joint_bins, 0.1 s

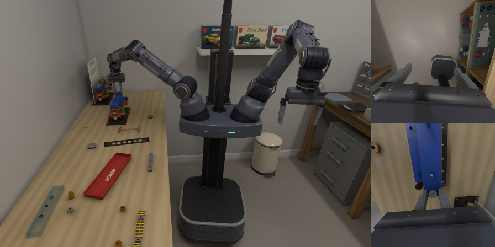R joints 108 38 -29 58 32 73 -147, -216 -691 148, 0 0 -100, 20 -98 0, 28. L joints -7 23 0 77 -20 83 10, 494 237 321, 0 0 -100, 0 -100 0, 110. Torso joints 573. Base. Camera 1256 -120 697, -88 -6 -47, -7 100 1

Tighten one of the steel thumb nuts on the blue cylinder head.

128 128 128 128 128 128 127 52 128 128 128 128 128 128 128 255 128 128 128 128
